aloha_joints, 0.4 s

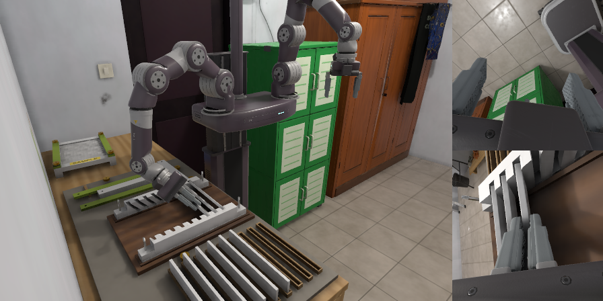R joints 82 49 49 75 -123 -58 -120, 255 -420 67, 65 49 -59, 0 -77 -64, 9. L joints 5 4 -7 133 0 49 -50, 326 209 354, 0 0 -100, -71 -70 0, 94. Torso joints 848. Base. Camera 948 -782 592, -75 53 -39, 58 81 -2
[0.083, 0.077, -0.115, 2.328, 0.004, 0.852, -0.876, 1.00, 1.423, 0.849, 0.847, 1.313, -2.148, -1.013, -2.088, 0.10, 0.848, 0.000, 0.000, 0.000]

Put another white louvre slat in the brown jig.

[0.083, 0.076, -0.115, 2.329, 0.004, 0.852, -0.876, 1.00, 1.425, 0.842, 0.841, 1.315, -2.155, -1.017, -2.079, 0.23, 0.848, 0.000, 0.000, 0.000]
